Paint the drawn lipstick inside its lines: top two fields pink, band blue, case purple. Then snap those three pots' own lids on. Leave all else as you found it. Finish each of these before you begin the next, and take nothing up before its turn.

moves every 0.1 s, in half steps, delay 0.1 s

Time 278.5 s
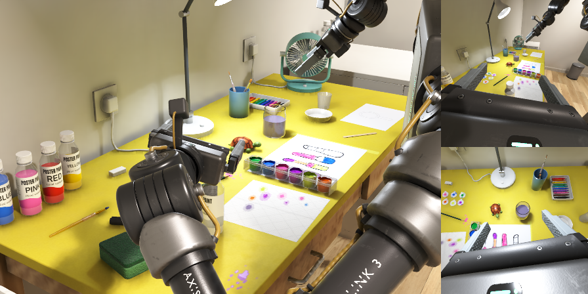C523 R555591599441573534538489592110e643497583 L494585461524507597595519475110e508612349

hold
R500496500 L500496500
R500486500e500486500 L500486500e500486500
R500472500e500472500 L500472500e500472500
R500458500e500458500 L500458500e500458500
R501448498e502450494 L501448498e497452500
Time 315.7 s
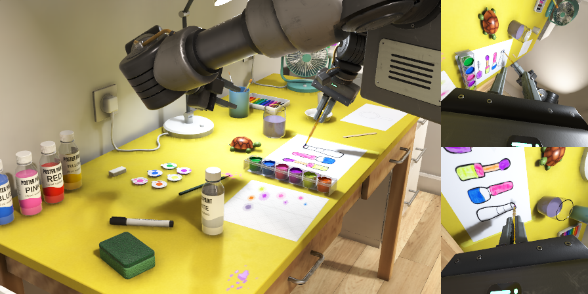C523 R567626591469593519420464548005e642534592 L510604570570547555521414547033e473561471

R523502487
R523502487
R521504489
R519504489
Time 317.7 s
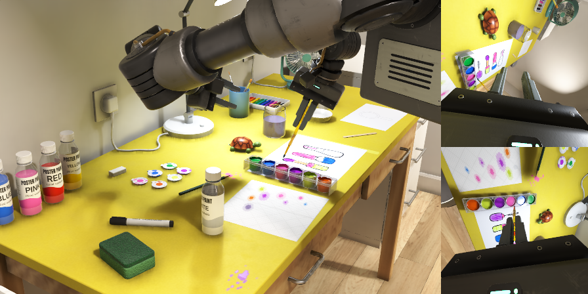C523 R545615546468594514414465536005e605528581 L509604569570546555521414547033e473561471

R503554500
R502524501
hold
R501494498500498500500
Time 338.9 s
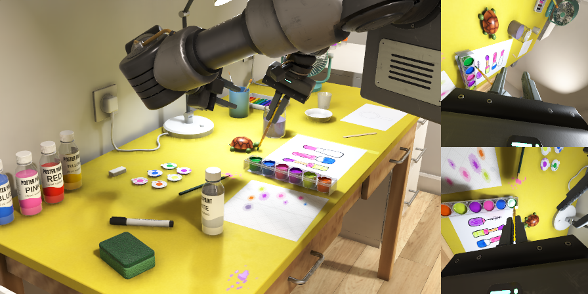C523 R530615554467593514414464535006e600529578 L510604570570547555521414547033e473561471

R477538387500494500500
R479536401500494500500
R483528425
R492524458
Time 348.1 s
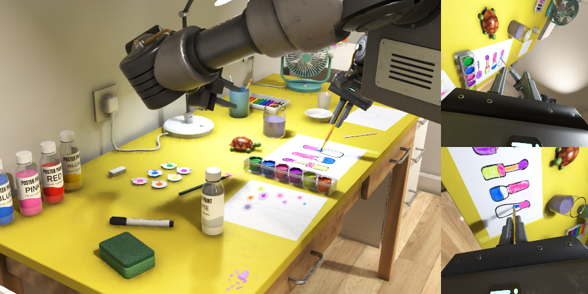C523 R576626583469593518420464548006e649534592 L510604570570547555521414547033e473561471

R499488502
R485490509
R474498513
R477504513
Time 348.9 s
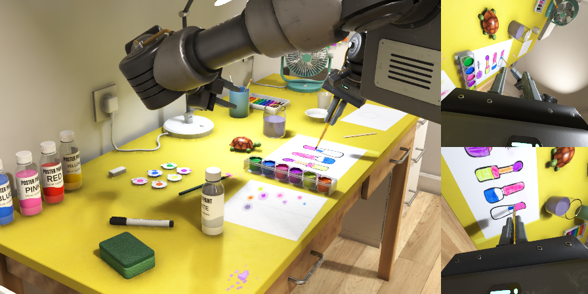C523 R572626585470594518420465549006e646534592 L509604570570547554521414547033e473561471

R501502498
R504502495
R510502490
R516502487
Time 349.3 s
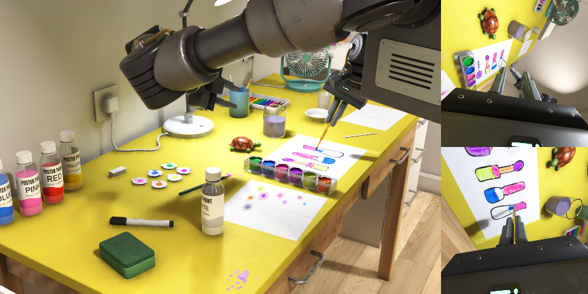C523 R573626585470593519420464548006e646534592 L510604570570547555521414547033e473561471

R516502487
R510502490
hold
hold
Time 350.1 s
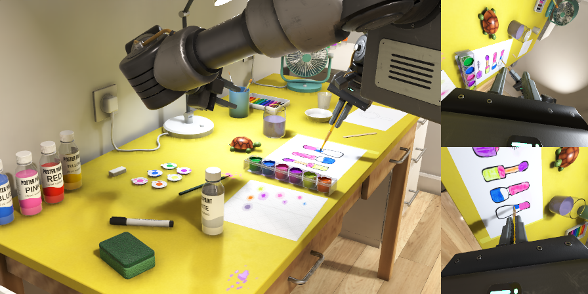C523 R575626583470593518420464548006e648534592 L510604570570547555521414547033e473561471

R502490501
R497478498
R473474479500498500500
R449478455500494500500
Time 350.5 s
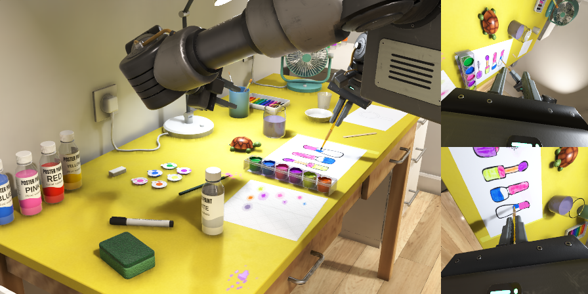C523 R575625583470594518420465549006e648533592 L510604570570547554521414547033e473561471

R422480434500492500500
R410478424500490500500e387486482
R404478419500490500500
R405476420500490500500
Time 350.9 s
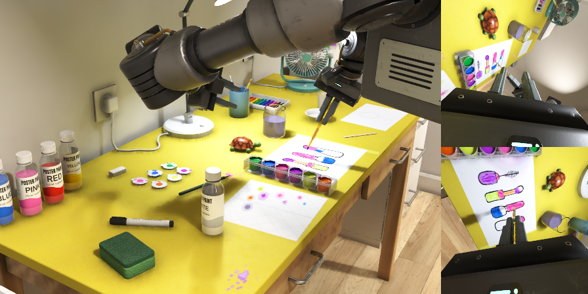C523 R562620572469594516418465545006e632531590 L510604570570547555521414547033e473561471

R405476417500490500500
R407476421502490501500
R427482435502490501500
R449494455
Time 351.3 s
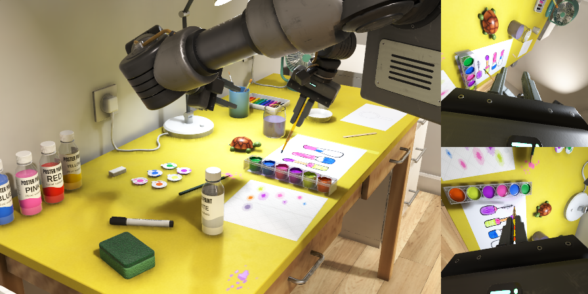C523 R544616556468594515415465539006e609529583 L510604570570547554521414547033e473561471

R476528479
R492560494
R502554501
R502524501
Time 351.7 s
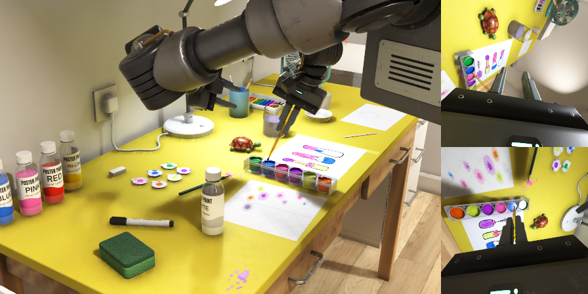C523 R537620550468594514414465537006e602533578 L510604569570547555521414547033e473561471

R500502500
R501494498
R500464500
R503438505
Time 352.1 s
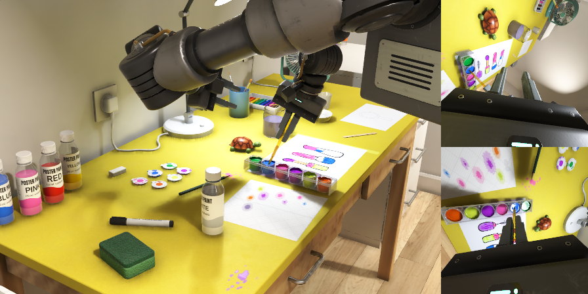C523 R537623550467593514414464536006e603535578 L510604569570547555521414547033e473561471

R519450521500502500500
R542488541500504500500
R560514560498506499500
R571522574498508499500
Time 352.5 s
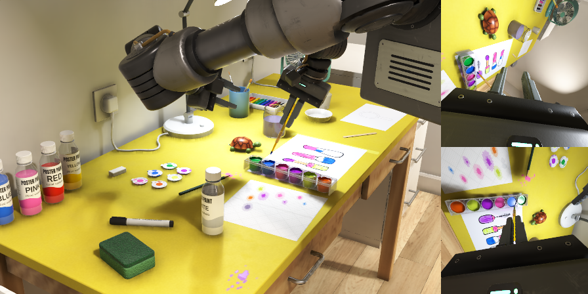C523 R540615554467593515414464537006e606529581 L509604569570546555521414547033e473561471

R575522580498508499500
R574522577500508500500
R574522577500508500500
R574522577501508498500e592504522
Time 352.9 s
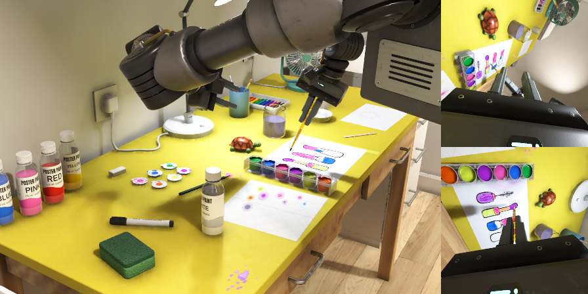C523 R554619569469594515416465542006e624531589 L510604570570547554521414547033e473561471

R576522578500508500500e592500516
R571520574500508500500
R560516560500508500500
R539510541
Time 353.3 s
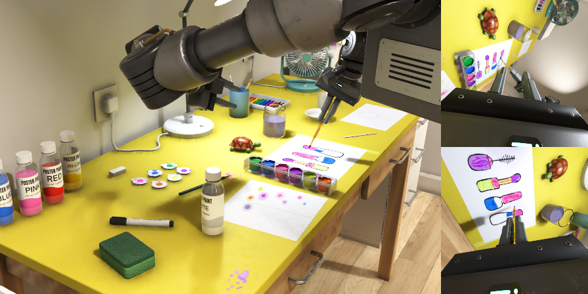C523 R569624583470594517419465547006e642532592 L510604570570547555521414547033e473561471

R519504521
hold
R500500500
hold
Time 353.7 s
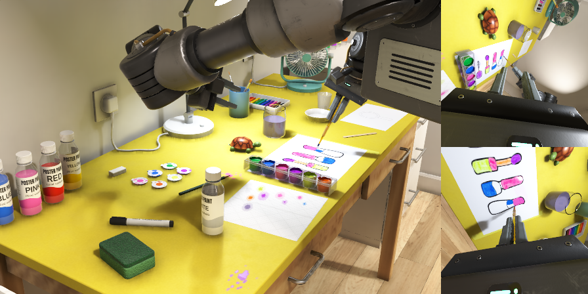C523 R574625589470594518420465548006e649532592 L510604570570547555521414547033e473561471

hold
R500506500
R501512498
hold
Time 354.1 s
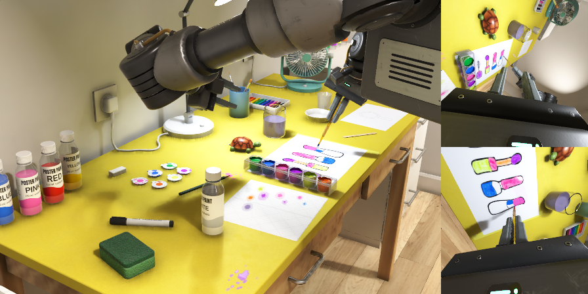C523 R574626589470594518420465548006e648533592 L510604570570547555521414547033e473561471

hold
R508502496
R515502494
R520502491
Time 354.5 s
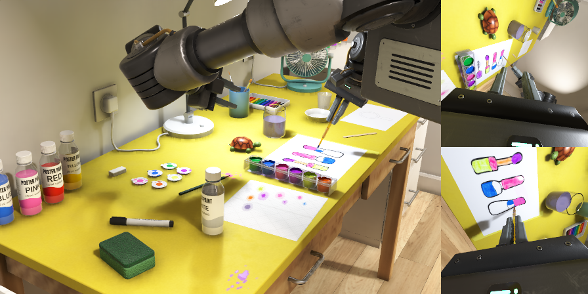C523 R575626589470594518420465548006e649533592 L510604570570547555521414547033e473561471

R519502489
R513502493
R507500498
R503494500
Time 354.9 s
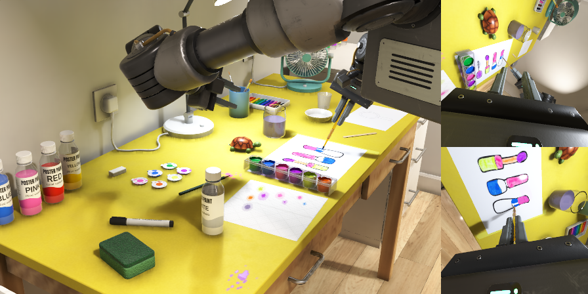C523 R578626587469593518420465548006e652533592 L510604569570547555521414547033e473561471

R497490500
R482490504
R472496506
R475502506
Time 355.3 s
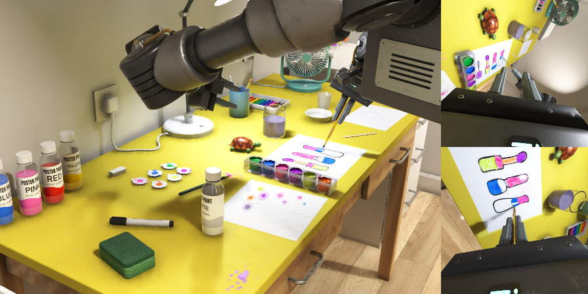C523 R577625587470594518420465548006e651533592 L510604570570547554521414547033e473561471

R488504503
R499508502
R502508501
R503506500
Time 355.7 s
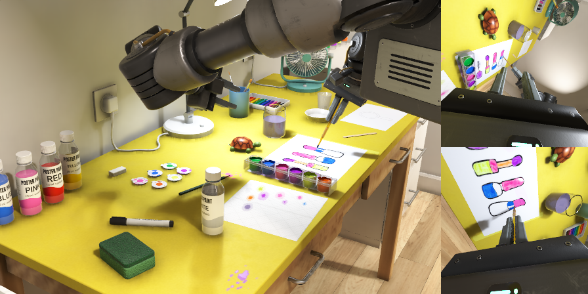C523 R574626588470594518420465548006e648533592 L509604570570547555521414547033e473561471

hold
R508502496
R513502493
R521502489
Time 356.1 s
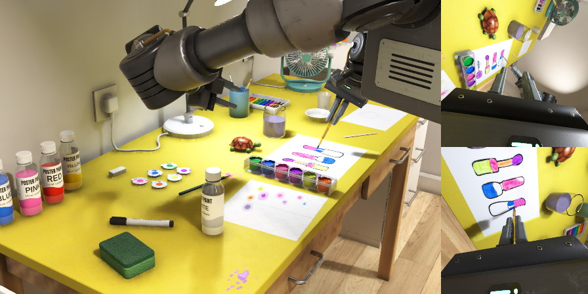C523 R574626588470594518420465548006e649534592 L510604570570547555521414547033e473561471

R523502487
hold
R505500497
R501494498
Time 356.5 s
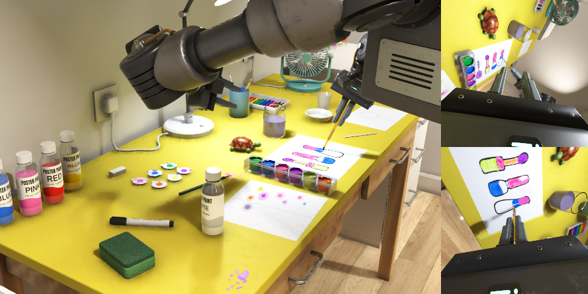C523 R578626586469593518420464548006e652534592 L510604570570547555521414547033e473561471

R497488500
R483490505
R470498509
R474504507
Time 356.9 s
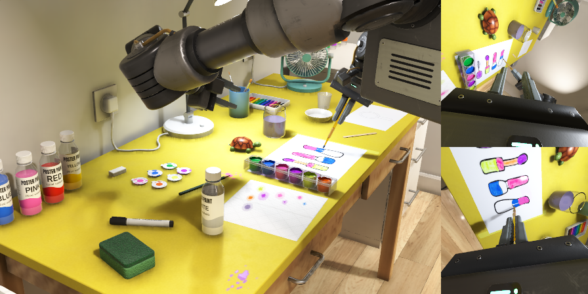C523 R577625586470594518420465548006e651533592 L510604570570547554521414547033e473561471

R488504503
R500506500
R503508500
hold
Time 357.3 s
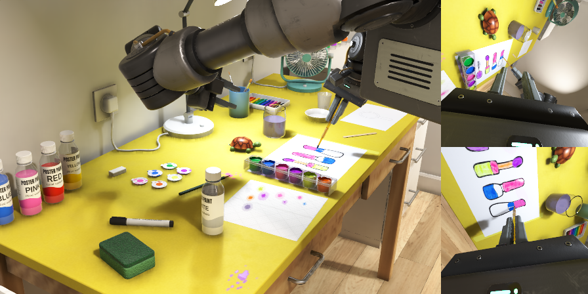C523 R574626587470594518420465548006e648533592 L509604570570547555521414547033e473561471

hold
R505502497
R513502493
R520502488
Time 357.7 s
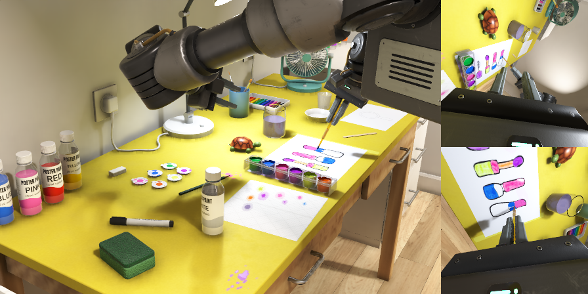C523 R574626587470594518420465548006e648534592 L510604570570547555521414547033e473561471

R521502486
R515502491
R507500495
R503490500
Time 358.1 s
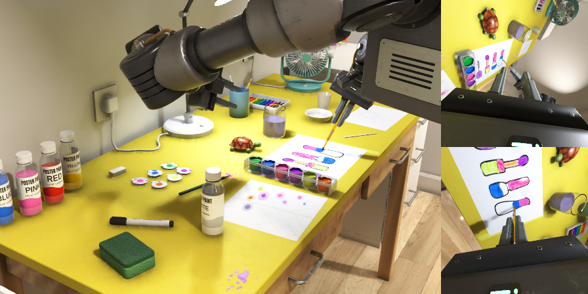C523 R577626585469593518420464548006e651534592 L510604570570547555521414547033e473561471

R496478505
R478470528
R460470547
R465480541
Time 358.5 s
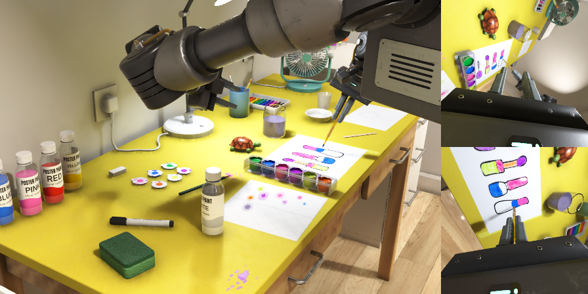C523 R576623586470594518420465548006e650532592 L510604570570547555521414547033e473561471

R482492519
hold
hold
hold
